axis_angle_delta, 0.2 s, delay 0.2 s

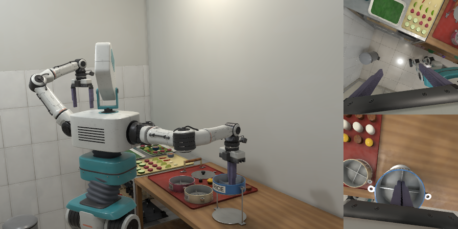R 192 -610 978, -1 0 -100, -50 -87 0, 2. L 299 395 1285, 0 0 -100, 0 -100 0, 128. Base. Camera -1226 -1109 1568, 86 49 -17, 49 -87 -3

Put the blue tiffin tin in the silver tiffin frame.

right position: 0.0 0.0 -4.4; gripper: 0.0
left position: 0.0 0.0 0.0
base: 0.0 0.0 0.0
